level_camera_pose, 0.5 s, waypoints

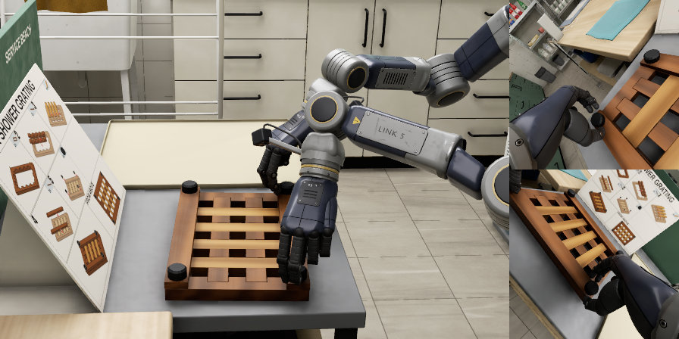R 75 616 1320, 0 100 0, -93 0 -38, 38, tips 15 20 124, 24 73 125, 6 73 125, -10 40 66, -21 39 59. L 74 613 1017, 0 100 1, 30 -1 95, 38, tips 15 -20 124, 24 -73 126, 6 -73 125, -10 -40 66, -21 -39 59. Base. Camera 1545, 1 41 91, 100 -2 0
R519654580500600500407500462038t500500500i500500500m500500500r500500500l500500500 L519653504500600501530499595038t500500500i500500500m500500500r500500500l500500500 B500500500

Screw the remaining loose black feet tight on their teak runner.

R523646583500600500407500462049t500494500i500506500m500506500 L525644502500600500530500595049t500506500i500494500m501494500l501500500 B501500500
